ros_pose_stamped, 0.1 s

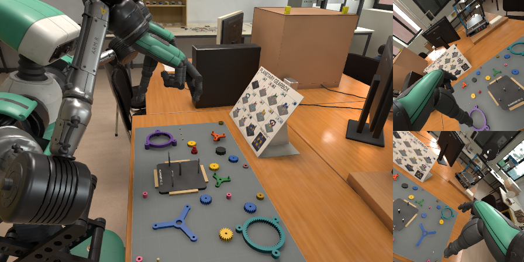R 439 -232 1157, 0 0 -100, 100 0 0, 96, tips 15 -12 123, 24 105 124, 6 106 125, -10 40 66, -21 39 60. L 456 130 1128, 0 0 -100, -100 0 0, 72, tips 15 12 123, 16 -104 124, 6 -45 82, -10 -40 78, -22 -38 79. Base. Camera 401 -784 1377, 16 86 -49, 98 -17 2
right_pose: {position: {x: 0.4393, y: -0.2320, z: 1.1574}, orientation: {x: -0.707, y: -0.707, z: 0.000, w: 0.002}}
right_gripper: {position: 0.0960}
right_thumb: {thumb_x: 0.0151, thumb_y: -0.0123, thumb_z: 0.1230}
right_index: {index_x: 0.0240, index_y: 0.1054, index_z: 0.1244}
right_middle: {middle_x: 0.0061, middle_y: 0.1063, middle_z: 0.1253}
right_ring: {ring_x: -0.0099, ring_y: 0.0400, ring_z: 0.0660}
right_little: {little_x: -0.0213, little_y: 0.0391, little_z: 0.0597}
left_pose: {position: {x: 0.4556, y: 0.1304, z: 1.1279}, orientation: {x: 0.707, y: -0.707, z: -0.001, w: 0.002}}
left_gripper: {position: 0.0719}
left_thumb: {thumb_x: 0.0151, thumb_y: 0.0122, thumb_z: 0.1230}
left_index: {index_x: 0.0158, index_y: -0.1042, index_z: 0.1243}
left_middle: {middle_x: 0.0057, middle_y: -0.0452, middle_z: 0.0818}
left_ring: {ring_x: -0.0100, ring_y: -0.0405, ring_z: 0.0783}
left_little: {little_x: -0.0216, little_y: -0.0381, little_z: 0.0790}
base: {forward: 0.0000, left: 0.0000, turn_left: 0.000}

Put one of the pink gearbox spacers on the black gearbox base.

right_thumb: {thumb_x: 0.0149, thumb_y: -0.0120, thumb_z: 0.1231}
right_index: {index_x: 0.0241, index_y: 0.1054, index_z: 0.1243}
right_middle: {middle_x: 0.0060, middle_y: 0.1063, middle_z: 0.1253}
right_ring: {ring_x: -0.0099, ring_y: 0.0400, ring_z: 0.0658}
right_little: {little_x: -0.0207, little_y: 0.0388, little_z: 0.0604}
left_pose: {position: {x: 0.4556, y: 0.1305, z: 1.1280}, orientation: {x: 0.707, y: -0.707, z: -0.001, w: 0.002}}
left_gripper: {position: 0.0715}
left_thumb: {thumb_x: 0.0151, thumb_y: 0.0120, thumb_z: 0.1231}
left_index: {index_x: 0.0156, index_y: -0.1057, index_z: 0.1242}
left_middle: {middle_x: 0.0057, middle_y: -0.0432, middle_z: 0.0748}
left_ring: {ring_x: -0.0101, ring_y: -0.0399, ring_z: 0.0697}
left_little: {little_x: -0.0213, little_y: -0.0387, little_z: 0.0626}
base: {forward: 0.0000, left: -0.0001, turn_left: 0.000}
